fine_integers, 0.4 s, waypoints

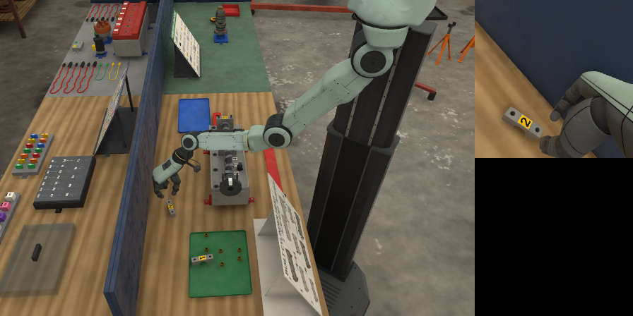R 396 -579 62, 0 0 -100, 82 -57 0, 16, tips 19 31 149, 20 81 150, 8 53 90, -13 48 80. Base. Camera 1145 248 1247, -62 -41 -67, -56 83 2
39600,-57911,6213,27791,14575,37,1638,1941,3123,14877,2019,8084,14980,800,5258,8986,-1330,4831,7990,0,0,0

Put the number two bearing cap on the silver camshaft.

40386,-57265,2502,27787,14571,31,1600,1958,3154,14931,1984,8162,15038,794,5250,8989,-1328,4839,8018,-11,0,1
